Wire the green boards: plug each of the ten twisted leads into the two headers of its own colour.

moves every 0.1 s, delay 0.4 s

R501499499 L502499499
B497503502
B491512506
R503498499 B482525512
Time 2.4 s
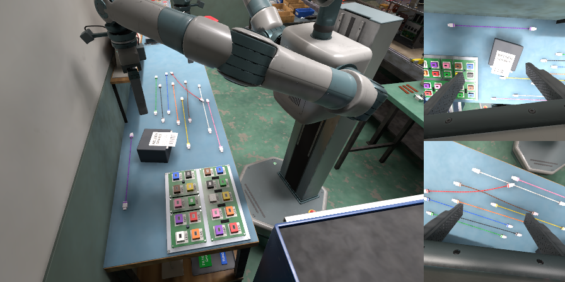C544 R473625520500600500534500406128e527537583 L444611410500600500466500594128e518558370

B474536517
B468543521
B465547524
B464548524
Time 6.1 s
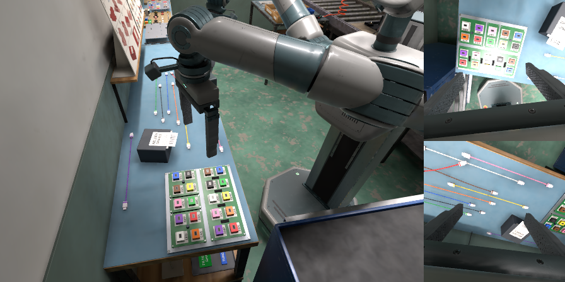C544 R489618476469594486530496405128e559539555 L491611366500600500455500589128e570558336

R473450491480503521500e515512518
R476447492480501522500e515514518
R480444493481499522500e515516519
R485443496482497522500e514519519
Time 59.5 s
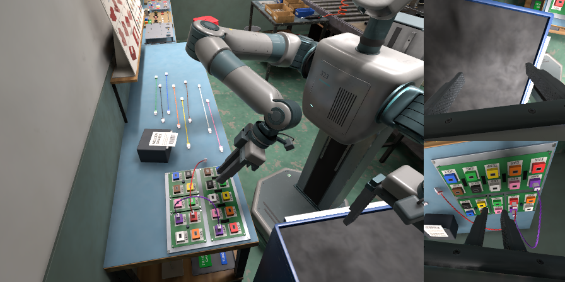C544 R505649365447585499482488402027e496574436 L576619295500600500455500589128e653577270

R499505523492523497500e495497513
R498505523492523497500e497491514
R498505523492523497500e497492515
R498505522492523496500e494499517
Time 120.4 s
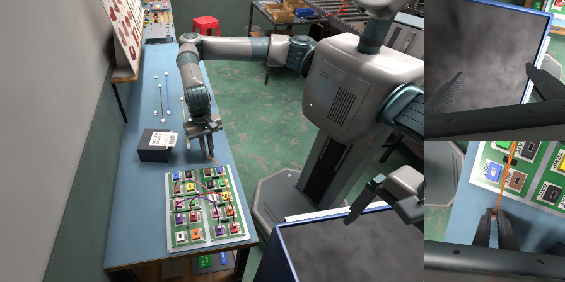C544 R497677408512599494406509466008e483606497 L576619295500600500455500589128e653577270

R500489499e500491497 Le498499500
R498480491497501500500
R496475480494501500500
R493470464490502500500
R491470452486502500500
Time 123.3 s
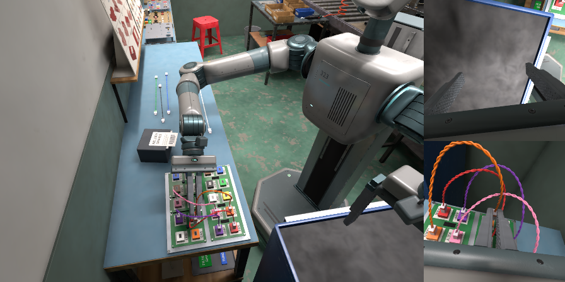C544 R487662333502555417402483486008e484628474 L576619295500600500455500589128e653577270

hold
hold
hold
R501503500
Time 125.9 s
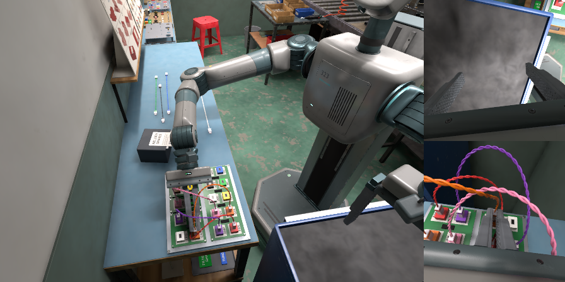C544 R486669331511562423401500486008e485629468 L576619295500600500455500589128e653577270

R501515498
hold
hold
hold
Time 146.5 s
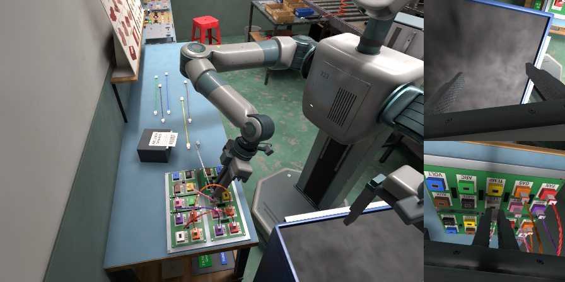C544 R501668361458590486513491401013e488595444 L576619295500600500455500589128e653577270

R499507502
R498505504
R497503506
R497502506501500504500
R498502504503501509500
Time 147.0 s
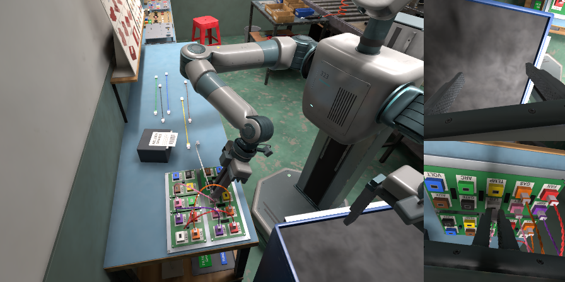C544 R501670361458590486514491401013e488596444 L576619295500600500455500589128e653577270

R499502503505501514500
R500503502506501515500
R499504502
R499506501
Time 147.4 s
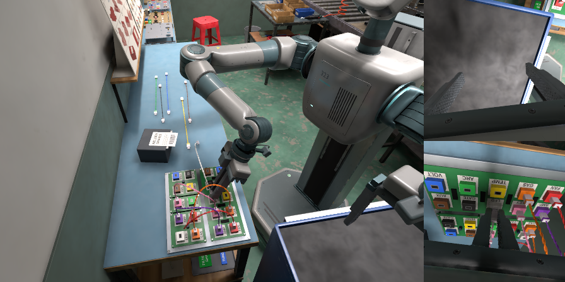C544 R500671362457589486515492401013e488596443 L576619295500600500455500589128e653577270

R499507501
R499508500
hold
hold
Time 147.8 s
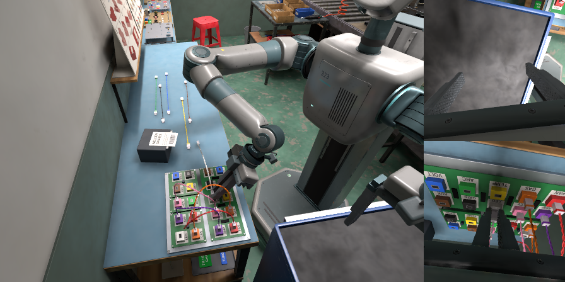C544 R501671362444582491515499401013e492595435 L576619294500600500455500589128e653577270

hold
hold
hold
R498510501
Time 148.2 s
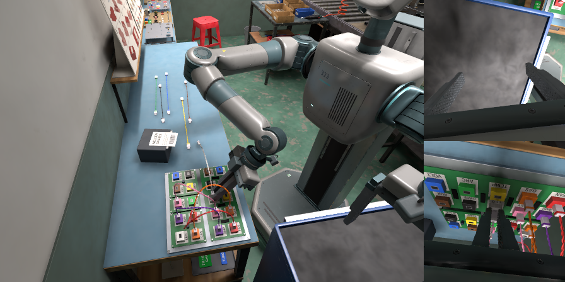C544 R501672362443582492514500401013e492595434 L576619295500600500455500589128e652577270

R497513501
R497514501
hold
R498508501
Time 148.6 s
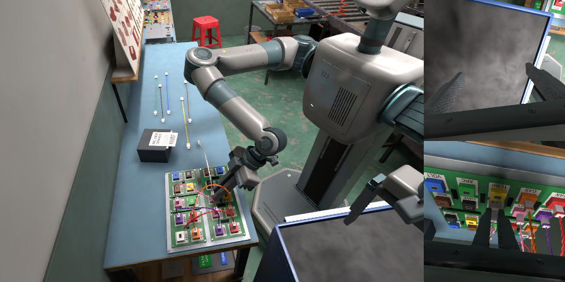C544 R501672361443582492514500401013e492595434 L576619295500600500455500589128e653577270

R499503502500500499500
R500500502
R500498502500500500500
R500497502
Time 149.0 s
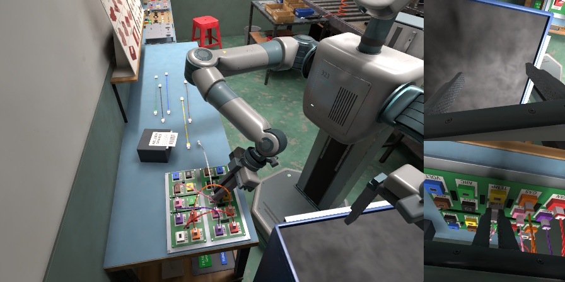C544 R501673361442581492515500401013e492596434 L576619295500600500455500589128e653577270

hold
hold
R500497502500500500511
hold
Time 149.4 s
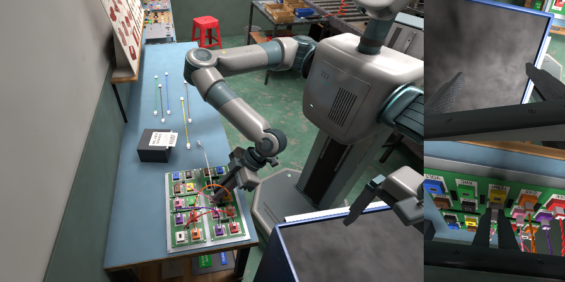C544 R501673361443582492515500401013e492595434 L576619294500600500455500589128e653577270

hold
hold
R501498500
R503495501
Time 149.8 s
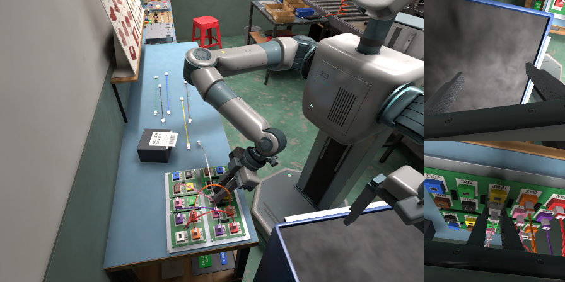C544 R501672362443582492515500401024e492595435 L576619295500600500455500589128e653577270

R508488504500501500500
R513480508499502500500
R516472514499506499503
R516466523498510497500e503469505
R514464531497515495500e502462511
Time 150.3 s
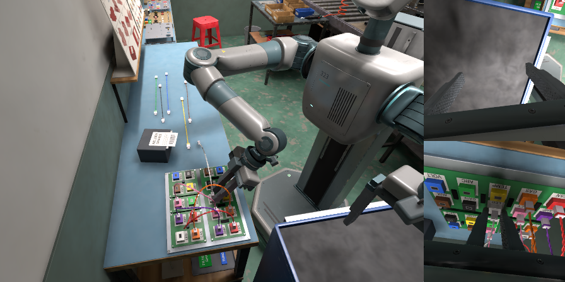C544 R501671362443582492515500401024e492594434 L576619295500600500455500589128e653577270

R511465538497519494500e502453518
R506470543497521493500e500459524
R500476545497522493500e496470530
R494483546496522493500
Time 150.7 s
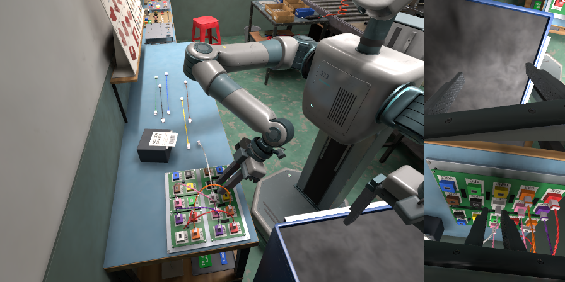C544 R506662366444583495507498400027e493585436 L576619295500600500455500589128e653577270

R489489547496522493500
R486493547496522493500
R485494548497522493500
R484495547497522493500
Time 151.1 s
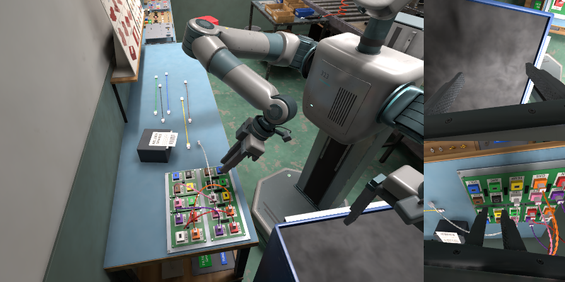C544 R508652380450586504483494402027e492574446 L576619295500600500455500589128e653577270

R484496546497522493500
R485499544496522493500
R485503540496522494500
R484507535496522494500e495510541
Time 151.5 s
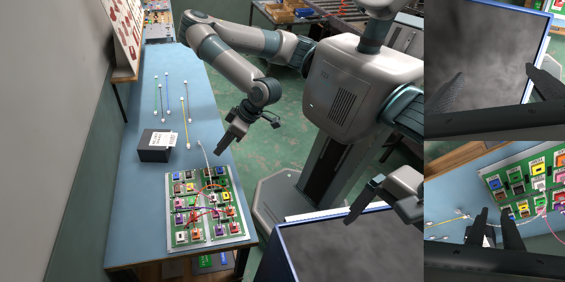C544 R504650396459591511458492410027e488574462 L576619295500600500455500589128e653577270

R484510531497522494500
R484512529497522493500
R485513528496522493500
R484514528496522493500
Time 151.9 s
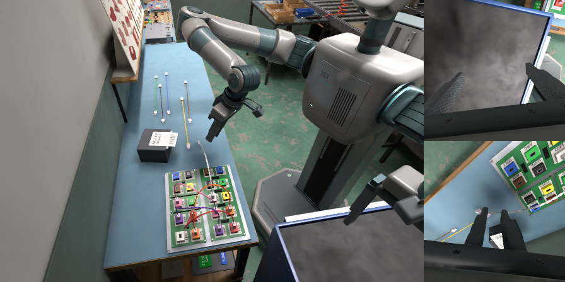C544 R499650410470594516436492424027e485577479 L576619295500600500455500589128e653577270

R484514528496522494500
R485514527496522494500
R485514526496521494500
R487516524497519494500
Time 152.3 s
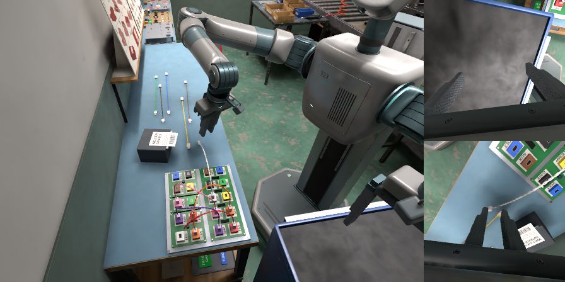C544 R493654420482597518418495444027e485582492 L576619295500600500455500589128e653577270

R489520521497515495500
R492521516498510497500e502512517
R496519510499506499500
R498513505
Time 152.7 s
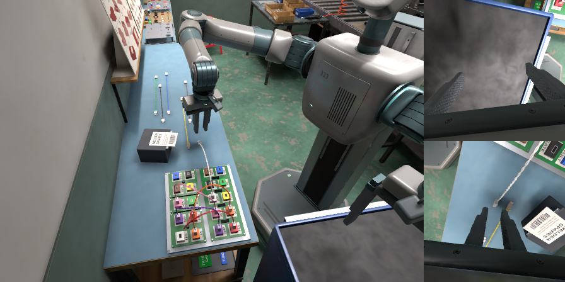C544 R488659429494599516406500467027e485588504 L576619295500600500455500589128e653577270

hold
hold
hold
hold
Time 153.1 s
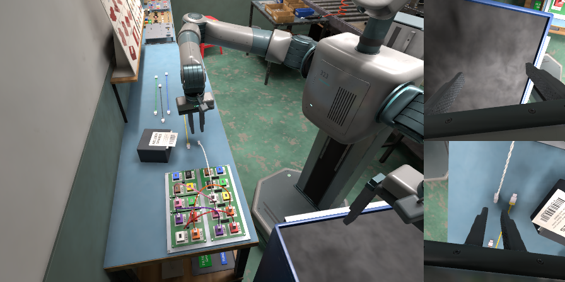C544 R486666434500599515402503478027e486591509 L576619295500600500455500589128e653577270

R502503498
R503508494499500499500
R504515489
R505520487499499499500
R505521489
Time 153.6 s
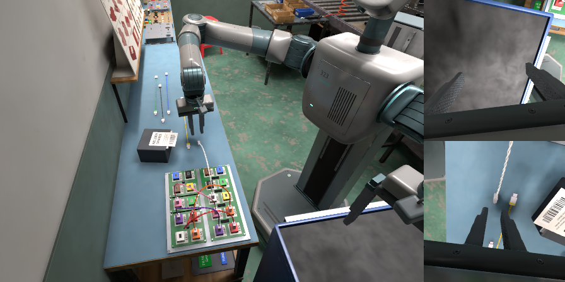C544 R486668434499599515402502479027e486592509 L576619295500600500455500589128e653577270

R504519492
R502513497
R501508500
R500504501
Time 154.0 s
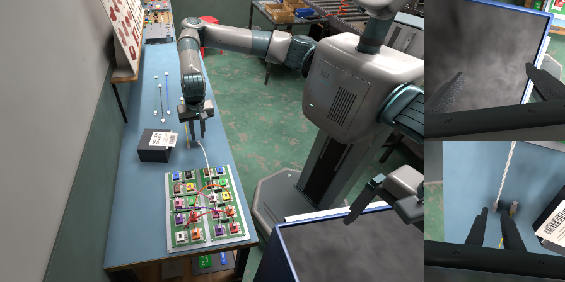C544 R487674430500599514403504478027e485595505 L576619295500600500455500589128e653577270

hold
hold
hold
R501499501500500499473
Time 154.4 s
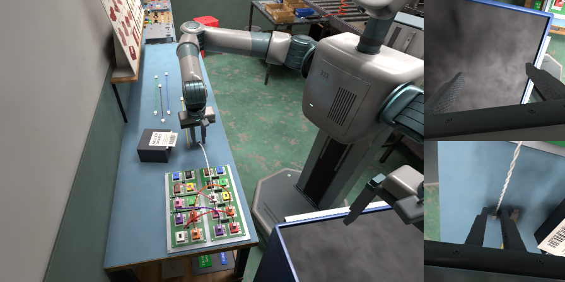C544 R487678429500599514403503478027e484597504 L576619295500600500455500589128e653577270

hold
hold
hold
hold
hold
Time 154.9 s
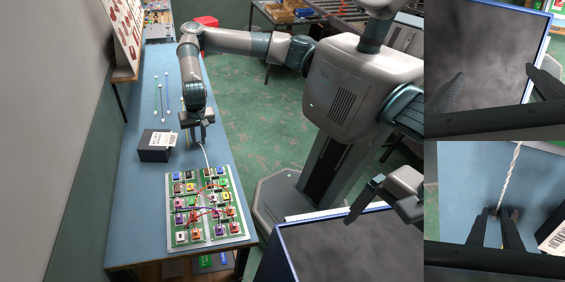C544 R487678429501599514403504478008e484597504 L576619295500600500455500589128e653577270

R500494500
R500488499
R496476494
R493465488
R487456478e499476478
R482451469e499473470
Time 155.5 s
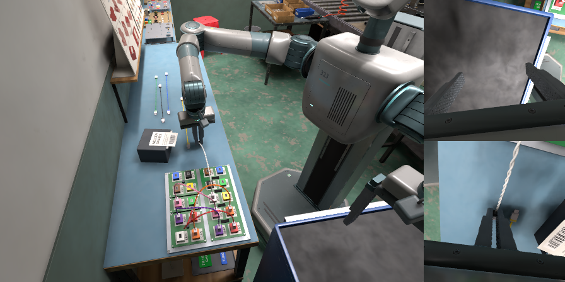C544 R487676429501599514403504478008e484597504 L576619295500600500455500589128e653577270

R478448464e500471464
R477448461
R477452458498500500500
R477458453495501499500
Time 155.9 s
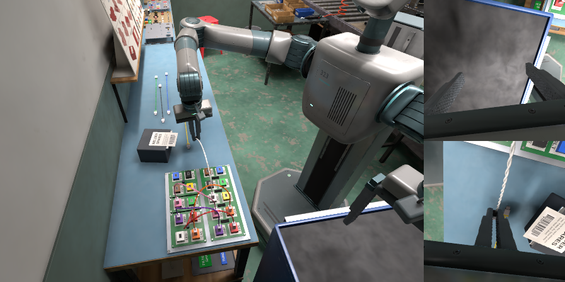C544 R483663422501599514403505478008e484590498 L576619295500600500455500589128e653577270

R477469446490502498500
R476478441487503496500
R476486436484503495500
R476490433482504494500
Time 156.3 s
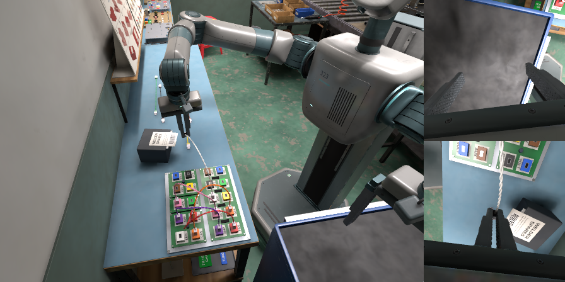C544 R475647408503599512403505478008e484582485 L576619295500600500455500589128e653577270

R476491431481504494500
R476491431480505494500
R476491431480505494500
R476492432480505494500
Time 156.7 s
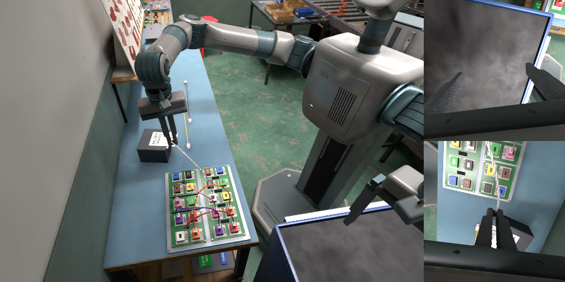C544 R466641387509600496402508480008e484583471 L576619295500600500455500589128e653577270

R480496434481504494500
R487501438482504495500
R502513447484504496500
R517524456486504496500
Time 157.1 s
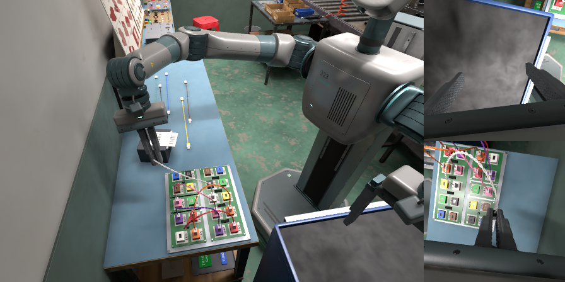C544 R457638363516595473402512484008e486588456 L576619295500600500455500589128e653577270

R531535465488503496500
R539541470489503496500
R543544473490502496500e495535510
R541543476491502497500e497534507
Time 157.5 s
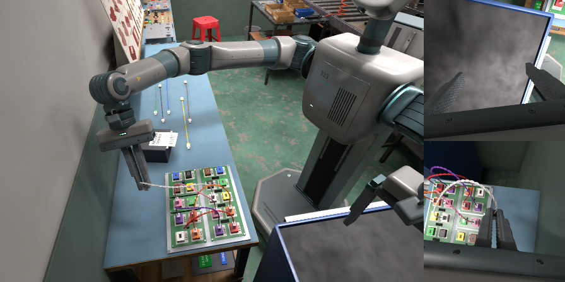C544 R456641344519588456402514485008e488595445 L576619294500600500455500589128e653577270

R534540481493502497500
R525535487495501498500
R515526493
R507518498498500500500
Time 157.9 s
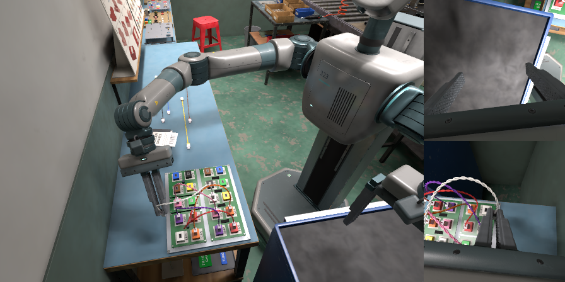C544 R468655333521581445402516486008e486606449 L576619295500600500455500589128e653577270

R502509500
hold
hold
hold
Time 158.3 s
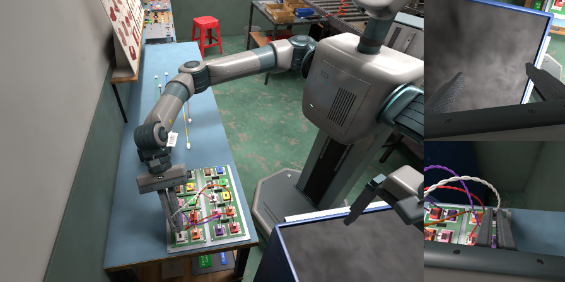C544 R475665329522578442402517487008e486614450 L576619295500600500455500589128e653577270

R501503502499500500500
R501506502
R501508502499501499500
R501507501
R499505498
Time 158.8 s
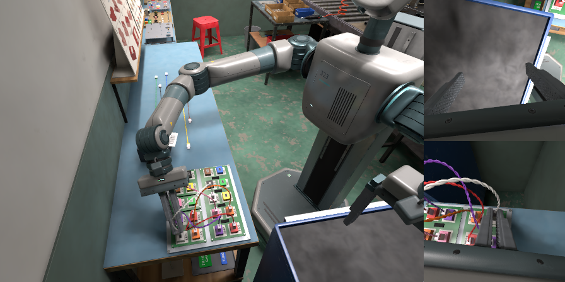C544 R475667329522578441402517487008e486615450 L576619295500600500455500589128e653577270

R498503496499500501500
R499503496497500505500
R501503498494500509500
R501502499491500512500
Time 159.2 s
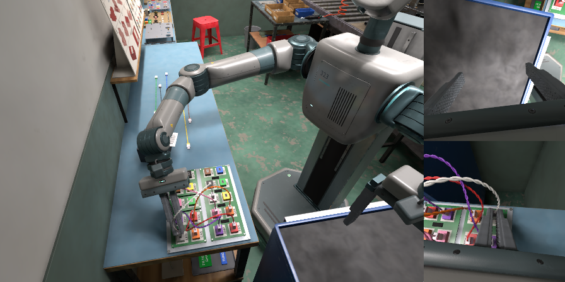C544 R475669329522577440402518487008e486617451 L576619295500600500455500589128e653577270

R502502500490500512500
R502504500493500509500
R502506500
R502508500
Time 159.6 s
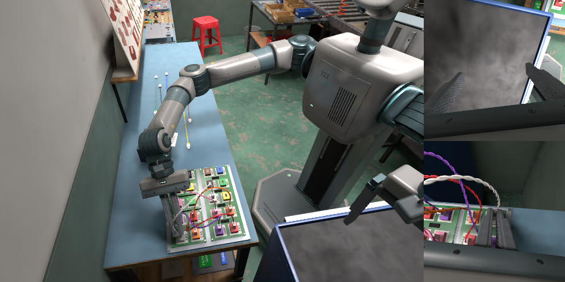C544 R475669329517576438402511487008e485617454 L576619295500600500455500589128e653577270

R502509500
hold
hold
R502512499
